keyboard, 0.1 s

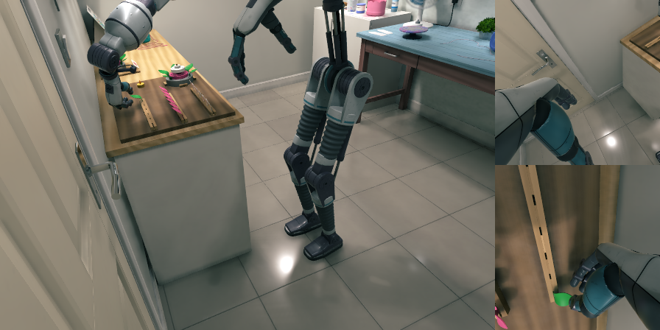R -547 519 1349, 8 47 88, -41 82 -40, 16, tips 21 40 153, 34 76 155, 9 76 155. L 27 250 822, 27 96 12, 87 -30 39, 119, tips 22 14 152, 30 -130 154, 6 -130 154. Base. Camera 1398, -4 56 83, 100 7 0

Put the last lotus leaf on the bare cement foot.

R> f1 w2 i1 e1 l1
